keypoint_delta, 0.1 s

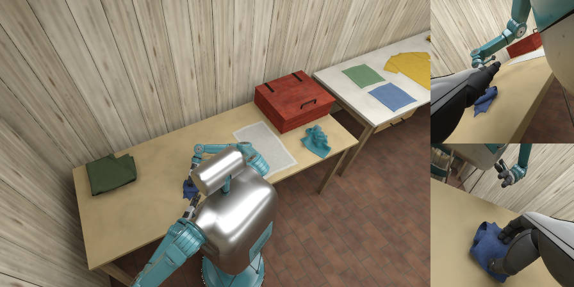R -193 1469 846, -11 96 -24, -40 -26 -88, 43, tips 15 18 124, 21 76 125, 4 76 125. L -154 1444 627, 38 85 35, -11 42 -90, 29, tips 56 -104 74, 27 -144 96, 4 -153 102. Base. Camera 2299, -3 78 62, 100 4 0

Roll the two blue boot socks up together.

R501502505494496487502500505t500505501i500495500m500495500 L500500500500498505499502496t499500500i500500500m500500500 B500500500
